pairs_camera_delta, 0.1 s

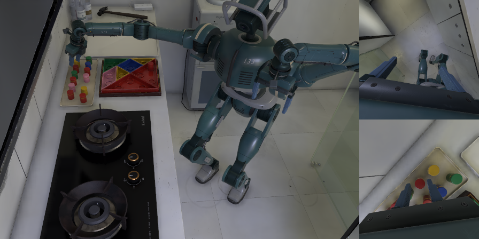R -537 -298 1691, -32 61 73, 44 -59 68, 41. L 319 -61 1177, -6 74 67, -78 -45 43, 110. Base. Camera 1021, 6 -74 -67

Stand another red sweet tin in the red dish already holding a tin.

R: position x=+0 y=+3 z=+2 rotation rx=+0.0 ry=+0.0 rz=+0.1 | base forward=+0 left=+0 turn_left=+0.0
